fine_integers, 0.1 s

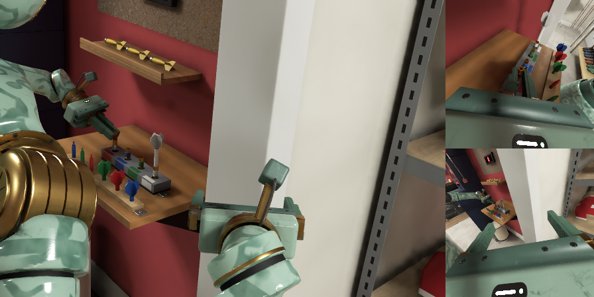R 367 -302 264, 63 75 -17, 77 -64 0, 110. L 558 399 75, 32 -86 -41, -94 -35 0, 11. Base. Camera -90 -760 616, 61 69 -39, 77 -63 9
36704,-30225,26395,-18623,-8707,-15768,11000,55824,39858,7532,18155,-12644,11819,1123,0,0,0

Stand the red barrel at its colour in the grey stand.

36706,-30235,26390,-18620,-8708,-15773,11000,55863,39863,6979,18159,-12640,11814,23,-3,3,1
